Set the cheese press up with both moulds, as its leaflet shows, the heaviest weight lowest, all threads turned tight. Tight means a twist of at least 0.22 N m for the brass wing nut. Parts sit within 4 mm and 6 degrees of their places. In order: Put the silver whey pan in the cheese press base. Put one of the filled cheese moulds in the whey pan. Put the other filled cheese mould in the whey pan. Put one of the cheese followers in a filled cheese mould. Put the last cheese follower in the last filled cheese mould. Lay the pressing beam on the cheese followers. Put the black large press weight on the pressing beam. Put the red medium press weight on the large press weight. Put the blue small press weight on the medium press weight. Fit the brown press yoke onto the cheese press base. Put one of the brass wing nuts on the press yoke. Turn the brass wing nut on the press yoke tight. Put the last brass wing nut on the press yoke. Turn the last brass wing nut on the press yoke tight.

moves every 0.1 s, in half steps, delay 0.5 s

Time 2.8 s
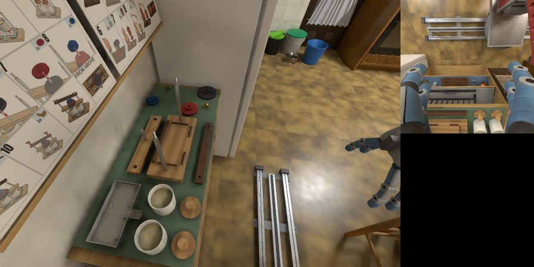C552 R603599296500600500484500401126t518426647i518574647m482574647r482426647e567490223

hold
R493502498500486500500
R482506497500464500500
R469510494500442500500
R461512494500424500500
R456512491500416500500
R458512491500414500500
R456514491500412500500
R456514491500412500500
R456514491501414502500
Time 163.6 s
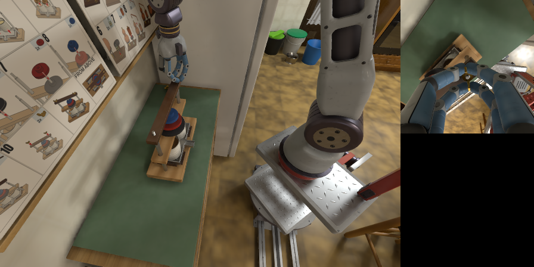C552 R479597392499600500582501558000t518492647i518504645m482510647r482497645e554494351

R502496501
hold
Rt501537474i500460467
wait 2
R502496499499486498500t501521489i500477486m500471484r500522487
R502496499499470498500t500499500i500499500m500499500r500501500
R502496499500478500500i500500499m500501500r500500499
R502498501500492500500i500499499m500502500r500502499
R500498500t500499500m500502500r500503498
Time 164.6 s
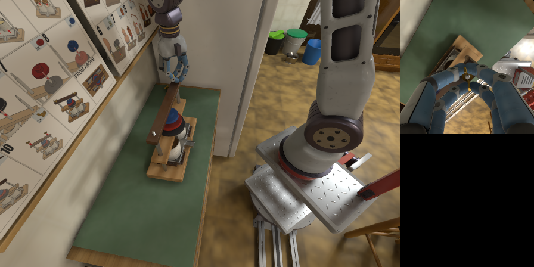C552 R479597392499600500585500553000t518491647i518504645m482510647r482497645e554494351

Rt500499500i500499499m500502500r500503498
Rt500495500i500503499m500505500r500499498
Rt500492500i500509499m500507500r500492499
Rt500491499i500514499m500509499r500487499
Ri500510501m500506500r500489501
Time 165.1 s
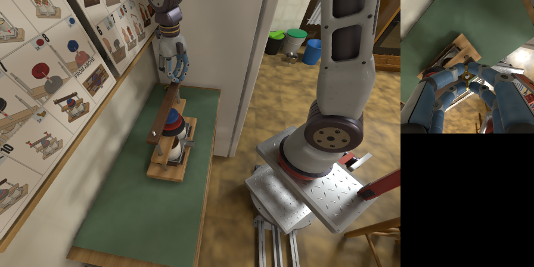C552 R479596393500600500576500565002t518490647i518508647m482510647r482492647e554494351

Rt501498500i500505501r500494501
Rt501499500m500502500r500498501
R499492504498496501500t500498500i500501500m500502500r500498500
R499478511499488502500t500498500r500498500
R503470524499480504500
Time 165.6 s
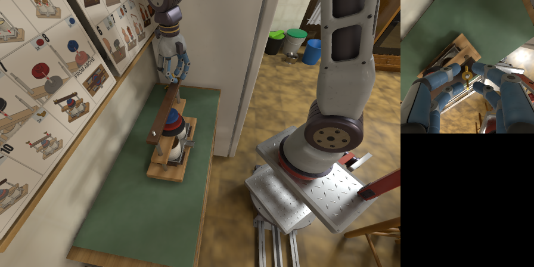C552 R479596392500600500576500565021t518481647i518518646m482518646r482483645e554494351

R507474540499472504500i500501500
R510492559501466504500
R509516572502460506500
R507540579502456508500
R505558578504458507500
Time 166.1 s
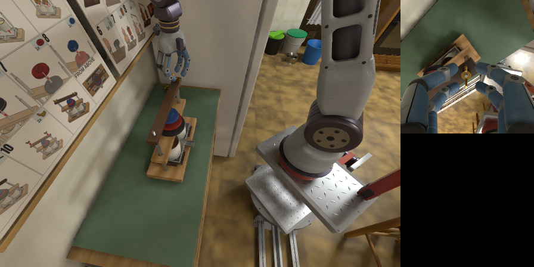C552 R479593394499600499572501570027t518478647i518521646m482521647r482478646e555494351

R500570575504460505500
R494574570504462505500
R491576567505464505500
R488576563507466504500
R482578563505468505500
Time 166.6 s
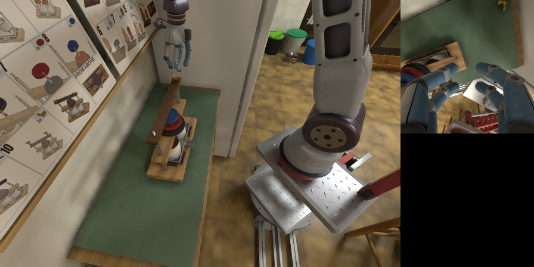C552 R480597412494600499543504590028t518478647i518522646m482522647r482478646e554496359

R478578562505468505500
R473576561505468505500
R469574560507470502500
R469576560507470502500
R466576557505470503500
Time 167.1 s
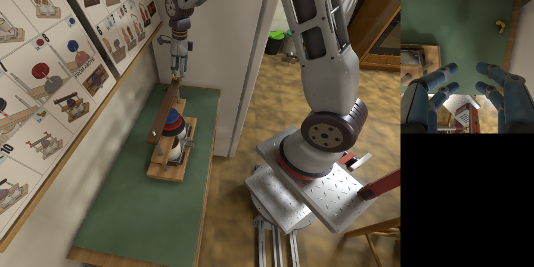C552 R478617430490600500510501600028t518478647i518522646m482522647r482478646e545506373

R463572556505472503500
R465568553507474502500
R471556545505478503500
R476542534504484501500
R485526521502490501500
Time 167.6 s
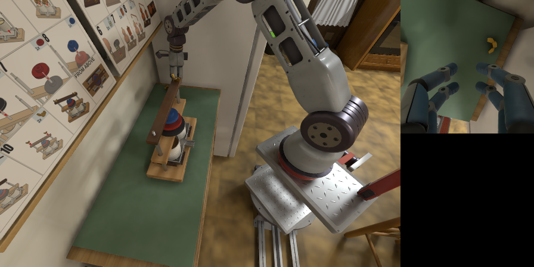C552 R470638447488599501480497598028t518478647i518522646m482522647r482478646e535523388

hold
hold
hold
R500500500
hold
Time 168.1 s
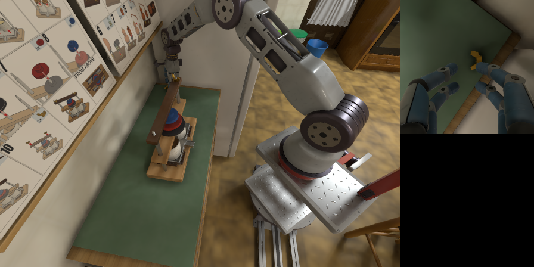C552 R462653459487599502461493592028t518478647i518522646m482522647r482478646e527542399

hold
R500502500
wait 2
R498502501
R498518501502500499500
R498532499502498499500
R498532499502498499500
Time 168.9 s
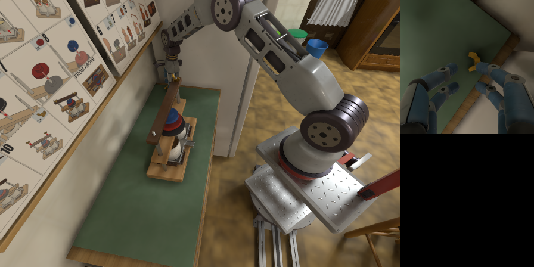C552 R462653459486599502460493591028t518478647i518522646m482522647r482478646e527544399

R500520500
R500512500
R500512500
R501512504i500502502
R500512506i500503503
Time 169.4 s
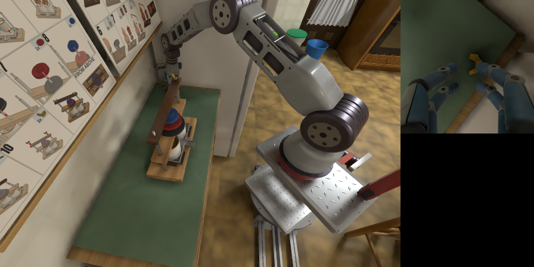C552 R461658459486599502459492591028t518478647i518522646m482522647r482478646e526546400

R498510507i500505503
R496510509i500507504
R496512509i500509504
R494512510i500512505
R494512510i500514505
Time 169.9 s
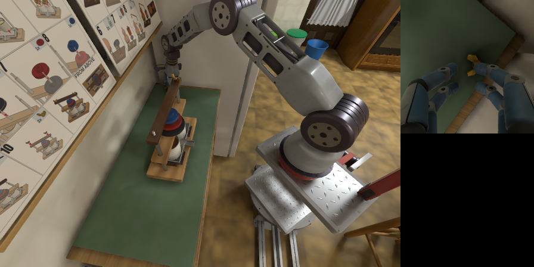C552 R461659460485599503459491591024t518478647i518518644m482522647r482478646e526547400

R496512507i500513505
R496500509i500504501
R496490509i500497498
R497482505i500494497
R497474503i500494498
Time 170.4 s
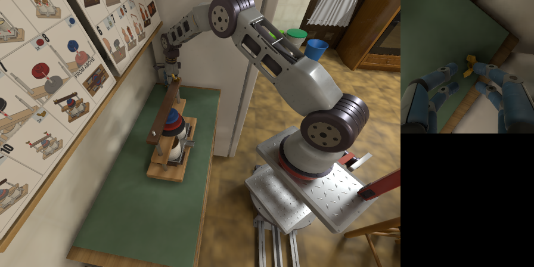C552 R459659463486599503459491591028t518478647i518522647m482522647r482478646e525550401

R480472503
R464474506
R472486506
R500500500500500500500
R500500500
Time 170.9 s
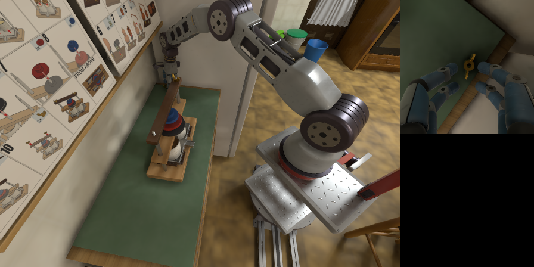C552 R458658465486599503459492591030t518478647i518524647m482522647r482478646e525552402

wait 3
R500502500500504500500
R497512497497518505500t500504500i500496500m500496500r500503500
R496524493496534509500t500505500i500495500m500495500r500504500
R498528494494542510500t500505500i500495500m500495500r500504500
R498526494494540510500t500505500i500495500m500495500r500504500
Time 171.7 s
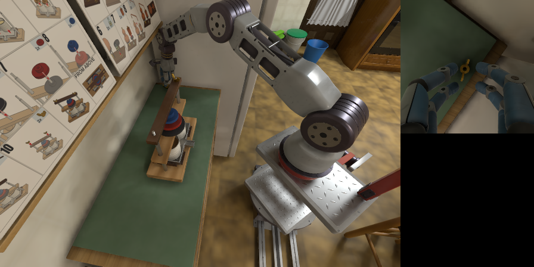C552 R455655465487599503459492591028t518478647i518522647m482522647r482478646e524554402

R499516498496524507500t500505500i500495500m500495500r500504500
R499504498499508502500t500505500i500495500m500495500r500504500
R500500500500502500500t500505500i500495500m500495500r500504500
Rt500505500i500495500m500495500r500504500
Rt500505500i500495500m500495500r500504500
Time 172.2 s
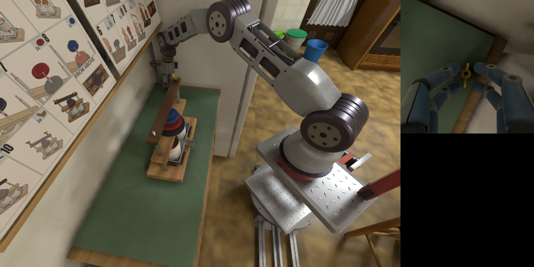C552 R454658464482598503480493598019t518482647i518518647m482518647r482481646e524553402

Rt500505500i500495500m500494500r500504500
Rt500501500i500499500m500495500r500504500
Rt500500499r500505500
Rt500508496i500488495m500490495r500509496
Rt500522488i500469482m500472482r500527484
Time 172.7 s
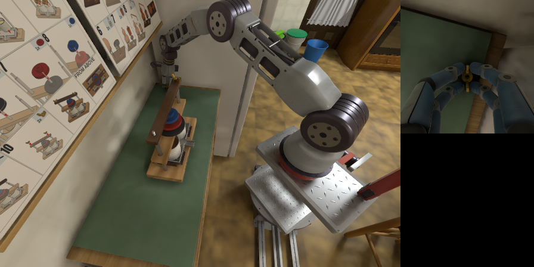C552 R454661464480598504491494599005t518490647i518511647m482511647r482487646e524553402

Rt500532479i500457467m500458466r500541469
Rt500534475i500454461m500455461r500544464
Rt500533476m500456462r500543466
hold
R501498498500498500500
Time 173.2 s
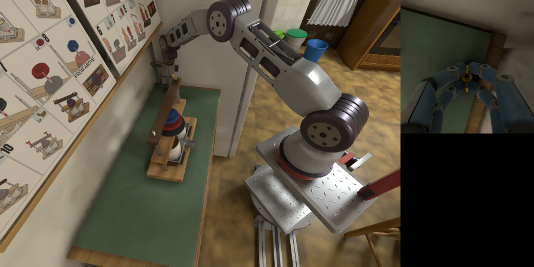C552 R454660464480598504491494599001t518492647i518509647m482507647r482490647e524553402

R509486487504486501500t500532477
R518470474508472500500
R524448458512458497500
R526436445513446496500
R524424437515438496500
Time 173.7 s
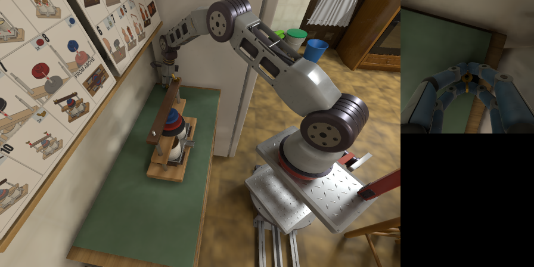C552 R454661464480598504491494599000t519495646i518507646m482505646r482492645e524553402

R520422436514434492500
R515420434514432490500
R513420434514432490500
R509420433514432490500
R507422434513432488500
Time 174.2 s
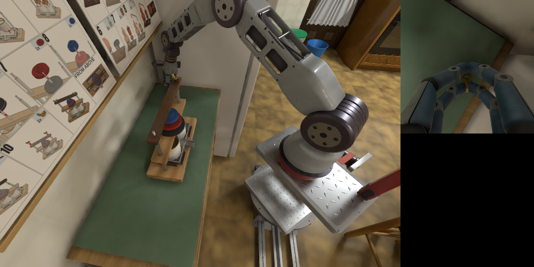C552 R459651455479598506462486592000t519495646i518507646m482505646r482492645e528538396

R504422431511430487500
R503422429511428487500
R501426429511428487500
R498428426511428487500
R498430424508428485500
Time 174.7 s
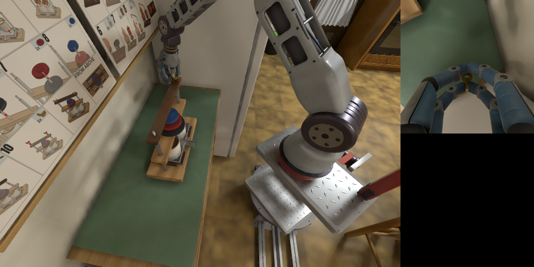C552 R463629438482598508415481548000t519495646i518507646m482505646r482492645e535517380

R495432421508426485500
R492438417508424483500
R491444413505422482500
R492454409503422482500
R492462405503424482500
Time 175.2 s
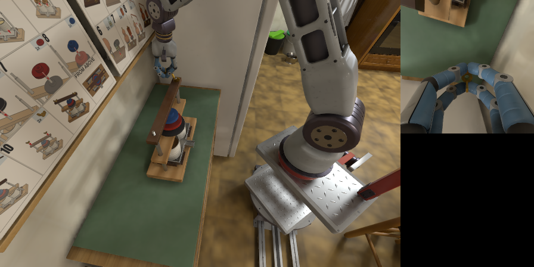C552 R464609418488599510402490482000t519495646i518507646m482505646r482492645e542504365

R495470400503424482500
R497480399502424483500
R499486399499426482500
R502492396499428482500
R504498395497430482500
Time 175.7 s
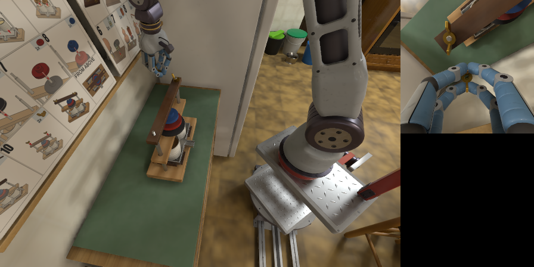C552 R463593395496599511438506422000t519495646i518507646m482505646r482492645e546498351

R505502397495430483500
R505508397493432481500
R509510398493434481500
R508514402493436483500
R509514411494442485500
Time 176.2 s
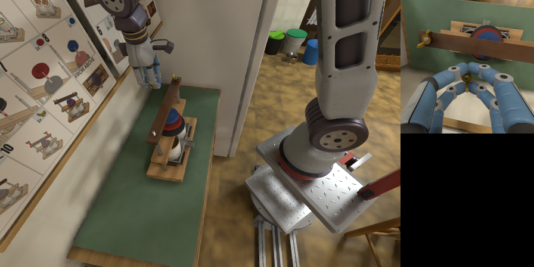C552 R463587367504599513505513401000t519495646i518507646m482505646r482492645e548495340

R508512429492454488500
R507510448493468491500
R503506474496484495500
hold
hold
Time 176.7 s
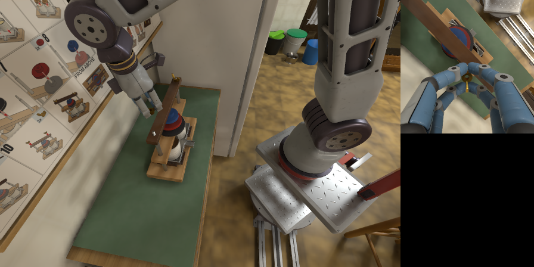C552 R465589340512598514565503424000t519495646i518507646m482505646r482492645e546495330

hold
R502502499499500498500t499532478
R502506501499500496500
R502508501499500496500
R502508501
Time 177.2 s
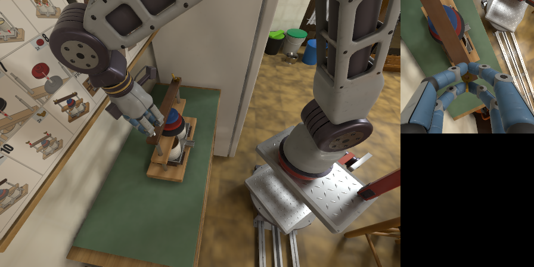C552 R467592328516598514582495443000t519495646i518507646m482505646r482492645e545496326

R501506502
R496504501
R498502499
R499504496
R501504498
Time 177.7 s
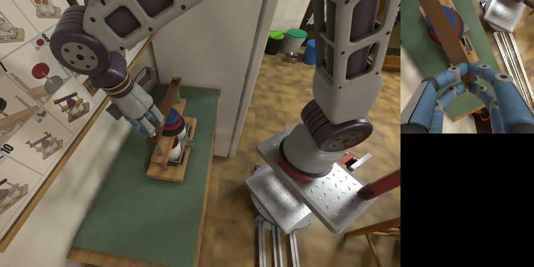C552 R467593328518598513582493443000t518495646i518507646m482505646r482492645e544496327

R504504499
R502504501
hold
R499506502
R498508501
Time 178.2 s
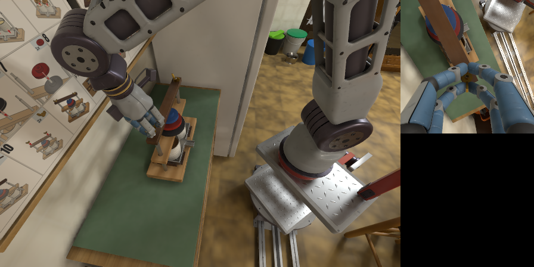C552 R467594328518597513582493443000t518495646i518507646m482505646r482492645e543497326

R500508500
R500504500502502499500
R498500501502516499500
R498500501500530500500
R499500502500536500500
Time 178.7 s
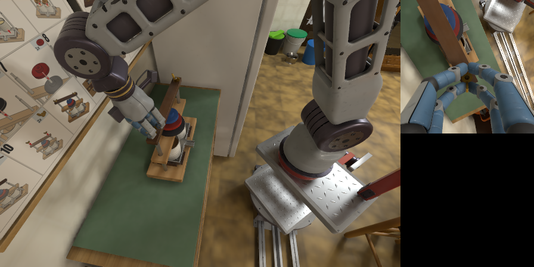C552 R467595328518597513582493443000t518495646i518507646m482505646r482492645e543497326

R499500502500536500500
R499500502500538500500
R499500502500536500500
R498500501500522500500
hold
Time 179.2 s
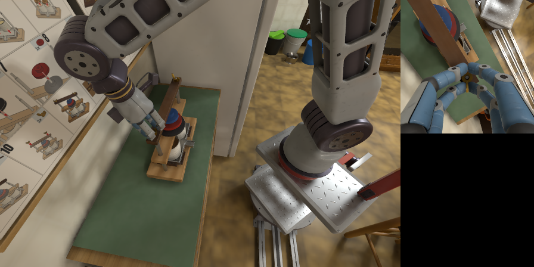C552 R467596328520597511575493434000t518495646i518507646m482505646r482492645e542497327

hold
Rt500525485i500462473m500463473r500534477
Rt500509496i500485493m500486493r500513494
Rt500499500i500500501m500499500r500500501
R500502500i500501500m500501500r500499500
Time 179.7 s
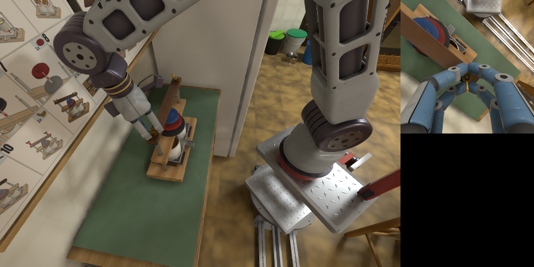C552 R467596328522597505552492415000t518495646i518507646m482505646r482493645e541498328

Rt500499499
Ri500500499m500500499r500500499
Rt500498499i500502499m500502499r500498499
Rt500494500i500506499m500507499r500494500
Rt500493501m500508500r500492501
Rt500495501i500504500m500506500r500495501
Rm500502501r500499501
Ri500500501
hold
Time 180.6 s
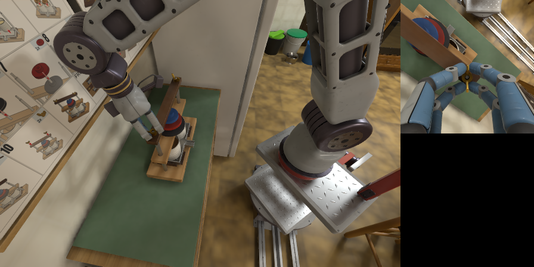C552 R467596328522597505552493415004t518491645i518511647m482509646r482489645e541498328

R501498502500502506500i500499500r500501500
R502498501498502515500
R504498501496504522500
R504498499494504524500
R504498501496504522500
R502498501497510518500
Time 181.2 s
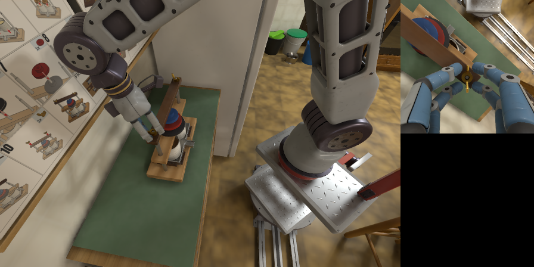C552 R467596328522597505552493415015t518485646i518516647m482515647r482484647e540498328

R500500500499548511500
R500500500499588504500
R500500500500608500500
R500498500500614500500
R500500500500616500500
